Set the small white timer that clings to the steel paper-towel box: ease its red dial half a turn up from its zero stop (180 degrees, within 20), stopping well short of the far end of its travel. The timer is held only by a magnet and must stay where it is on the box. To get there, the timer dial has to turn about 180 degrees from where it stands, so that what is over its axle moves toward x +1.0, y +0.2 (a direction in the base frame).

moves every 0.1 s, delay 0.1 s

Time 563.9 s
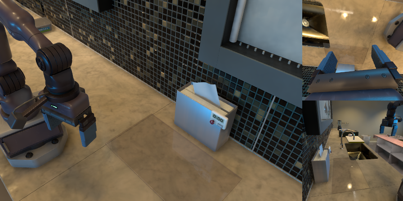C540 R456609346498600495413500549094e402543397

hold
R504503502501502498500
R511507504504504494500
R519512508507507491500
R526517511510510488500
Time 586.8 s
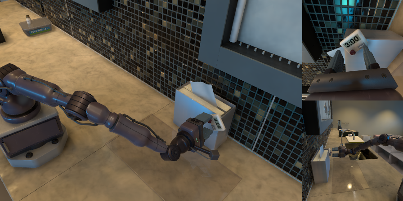C540 R552655401573500569522595477054e454614376

R502500496464500466500
R502500497464500466500
R502501497464501466500
R502502496464501466500
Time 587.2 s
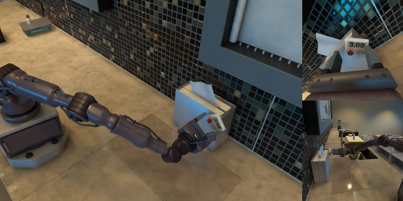C540 R553655400573500569560548436064e454616377

R501501496464500466500
R501500497463500466500
R502500497465501468500
R502501497471501474500
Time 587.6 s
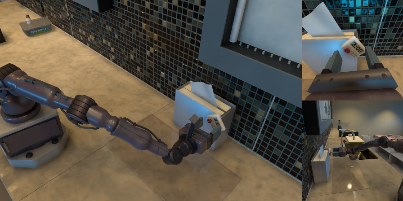C540 R553655398573500568566475429064e454618376

R501501498479500481500
R504500503489500489500
R508500507
R509500509
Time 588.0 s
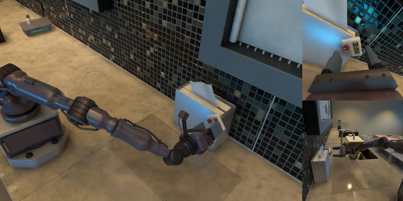C540 R554656397573500568553437443064e454619377

R509500509
R508500506
R505500505
R503500503
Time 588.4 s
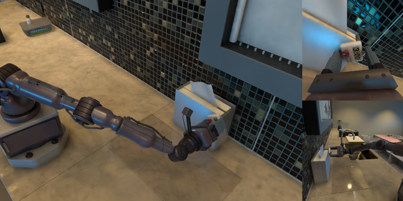C540 R558656401573500568552436443064e456624382

hold
hold
R500500500
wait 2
R500500500500500500497
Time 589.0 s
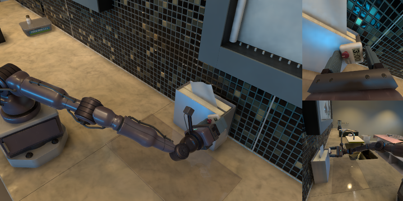C540 R559656402574500568552436443064e456625383

R500500500500500500496
hold
R500500500500500500497
hold
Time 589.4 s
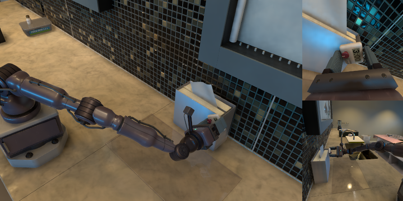C540 R559655402574500568552436443057e456625383

R500500500500500500497
hold
R500500500500500500497
hold
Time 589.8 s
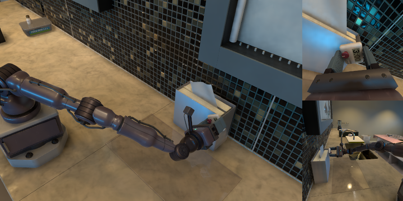C540 R559655402574500568552436443052e456625383

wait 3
R500500500496500497500
R500499500493500494500
R501497500489500491500
R501495499486500487500
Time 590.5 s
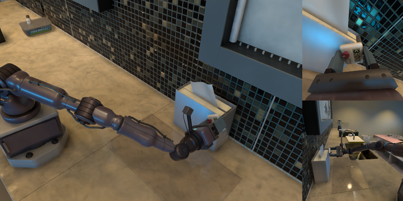C540 R559656402573500568550432446054e456625383

R501495499483500484500
R501496499482500484509
R501496500484500486500
R501496500486500487500
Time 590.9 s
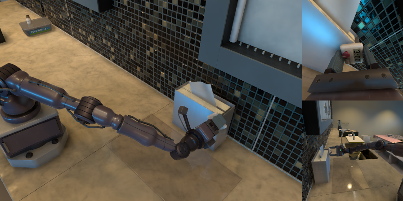C540 R560654402573500568534413463054e456623382

R500497501489500490500
R500498501492500493500
R500499501496500496500
hold
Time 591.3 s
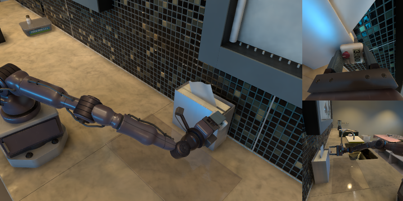C540 R560652402574500568519404479054e456622382

hold
R500499500497500497508
R500499501494500494500
R499498501490500492500e501495502
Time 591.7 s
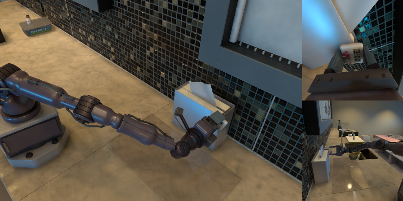C540 R560652402574500568516403482054e456622382

R499498501488500490500
R499497501489500490500
R499498501493500493500
R500499500496500496500
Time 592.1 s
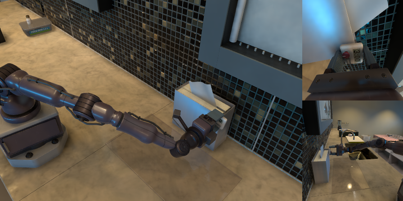C540 R559651402573500568503400497054e456620381

hold
hold
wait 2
R500500501499499499500
R501500501498498499500
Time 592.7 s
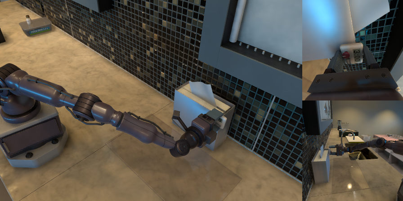C540 R559651402573500568499400501054e456620381

R501500502499498499500
R500500502500499500510
R500500501500500500503
hold
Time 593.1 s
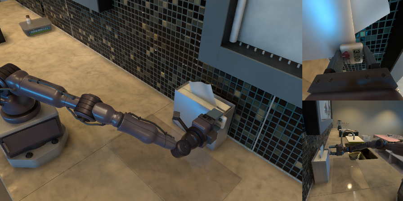C540 R559651403572500570498400502064e457621383

hold
hold
hold
hold
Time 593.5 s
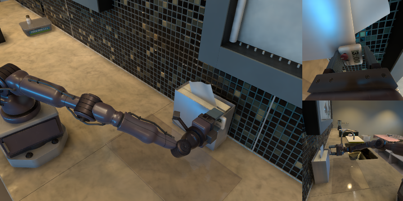C540 R559651403572500569498400503057e457621382

R500498501
R499497502501500499500
R500497502
R501499501
R501500501500499500500
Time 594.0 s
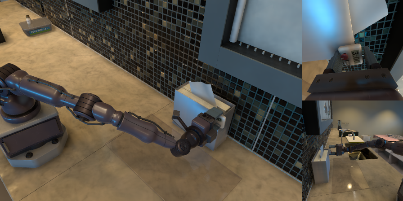C540 R559650403572499569497400502057e456620382

R501501501499499501500
hold
R501499501499500501500
R501500501498500502500
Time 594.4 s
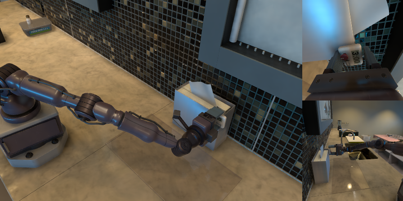C540 R560650404572500570498400503057e457621383

R501500501498500502500
R501500500498501502500
hold
R500500500499500501500
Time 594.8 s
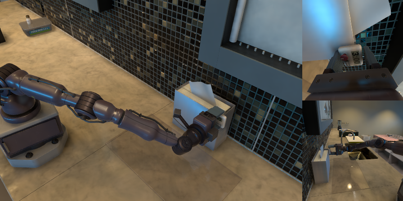C540 R560650404572504569501400505057e457619383

hold
hold
hold
hold
R500500500501500501500
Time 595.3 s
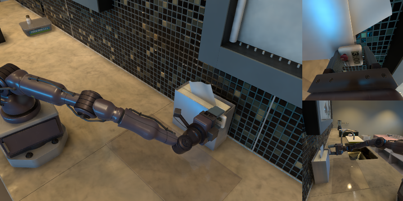C540 R560651404572506569502400506057e457619383

R500500500502500501500
R500501500502500501500
R501501500502500502500
hold
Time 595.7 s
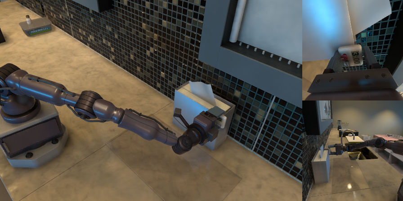C540 R560651404572505569503400504057e457619383

R500500500
hold
hold
R500500500
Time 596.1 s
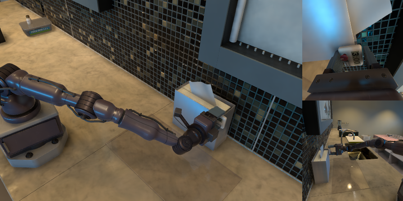C540 R560651404572505570504400503057e457620384

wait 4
R501501500498500502500
R501501501496500504500
R502501502493500506500
R502502502492500508500
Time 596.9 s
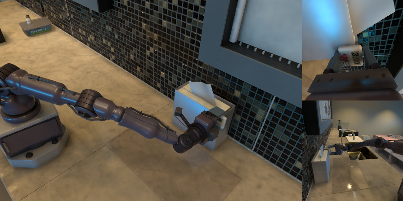C540 R561651404571511569508401507057e457619384

R502502502491500510500
R502502501491500509500
R502501501493500507500
R501502501495500506500
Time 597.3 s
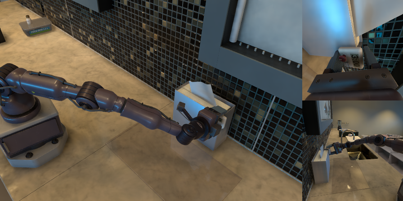C540 R561652405569529567521404520057e458614387

hold
hold
hold
hold
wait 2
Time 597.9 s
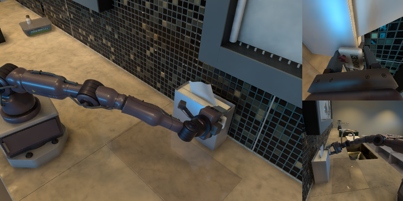C540 R562652405567534566525406523057e459613388

R501500501
hold
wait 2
R500500501498500498500
R500500501496500496500
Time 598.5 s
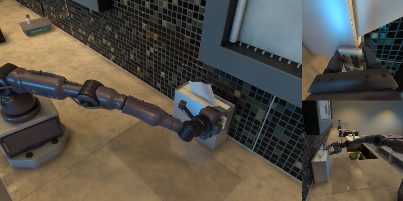C540 R562653405567534566525406523057e459614388

R500500501497500497500
hold
hold
R500500500499500503500
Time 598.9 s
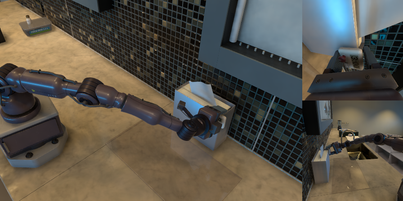C540 R562653405569534564522406527057e459611388

R501500501498500505500
R501500500498500506500
R501502500498500507500
R501502501497500507500
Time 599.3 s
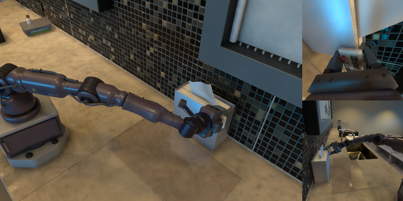C540 R562653405566540563527408529057e459612390

R501502501496500505500
R501501501496500504500
R501502501497500504500
R501501500498500502500
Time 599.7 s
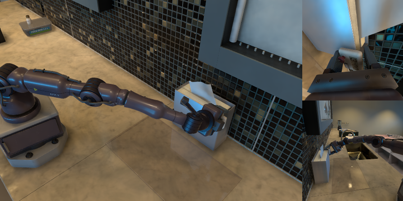C540 R562653406563548561534412533057e460615392

hold
hold
hold
R500501501
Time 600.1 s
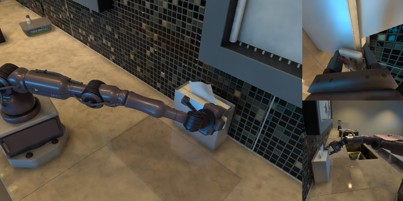C540 R563654406562551560536414535057e460617393

hold
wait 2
R500501500
hold
R500500500
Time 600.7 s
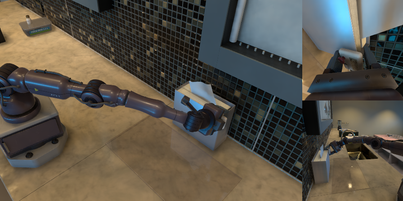C540 R563654406562551560536414535057e460617393

hold
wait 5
R500500500500500500511
hold
hold
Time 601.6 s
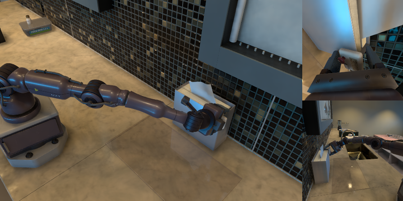C540 R563654406562551560536414535068e460617393

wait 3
R498499498500500500505
R496497496500500500512
R494494493
R491492491500500500507
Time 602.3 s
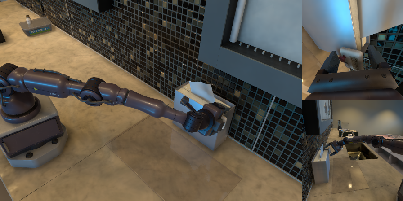C540 R562654405562551560536414535079e460613392

R487490488
R485488486500500500507
R483486484
R482486484
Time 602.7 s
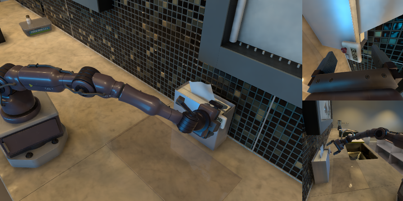C540 R557650401562551560536414535094e457601388

R483487485
R486488486
R490491489
R493495494e497492500
